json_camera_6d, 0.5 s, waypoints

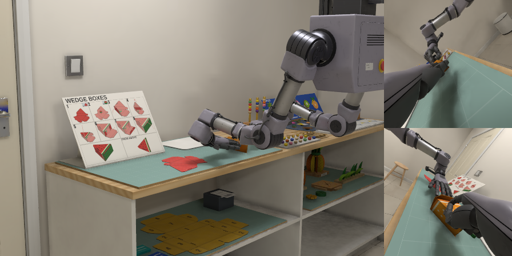R 277 70 2331, -38 93 0, -85 -35 -40, 0, tips 33 78 95, 27 111 121, 5 40 64, -11 37 59, -27 36 54. L 132 134 2203, 11 83 55, -69 46 -56, 31, tips 56 -104 74, 30 -144 96, 5 -155 100, -20 -146 96, -44 -122 86. Base. Camera 1297, 0 -99 -17
{"right": {"position": [0.277, 0.070, 2.331], "rotation": [0.372, 0.155, -0.915, -0.847, -0.347, -0.403], "gripper": 0.000, "thumb": [0.033, 0.078, 0.095], "index": [0.027, 0.111, 0.121], "middle": [0.005, 0.040, 0.064], "ring": [-0.011, 0.037, 0.059], "little": [-0.027, 0.036, 0.054]}, "left": {"position": [0.132, 0.134, 2.203], "rotation": [0.713, 0.320, -0.624, -0.693, 0.457, -0.557], "gripper": 0.031, "thumb": [0.056, -0.104, 0.074], "index": [0.030, -0.144, 0.096], "middle": [0.005, -0.155, 0.100], "ring": [-0.020, -0.146, 0.096], "little": [-0.044, -0.122, 0.086]}, "base": [0.000, 0.000, 0.000]}

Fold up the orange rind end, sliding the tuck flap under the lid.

{"right": {"position": [0.278, 0.077, 2.329], "rotation": [0.373, 0.168, -0.912, -0.855, -0.319, -0.408], "gripper": 0.000, "thumb": [0.033, 0.078, 0.095], "index": [0.025, 0.102, 0.124], "middle": [0.005, 0.040, 0.065], "ring": [-0.011, 0.037, 0.059], "little": [-0.027, 0.036, 0.055]}, "left": {"position": [0.124, 0.115, 2.207], "rotation": [0.710, 0.498, -0.498, -0.703, 0.457, -0.545], "gripper": 0.031, "thumb": [0.056, -0.104, 0.074], "index": [0.030, -0.143, 0.097], "middle": [0.005, -0.157, 0.097], "ring": [-0.020, -0.145, 0.097], "little": [-0.044, -0.122, 0.085]}, "base": [0.000, 0.000, -0.001]}
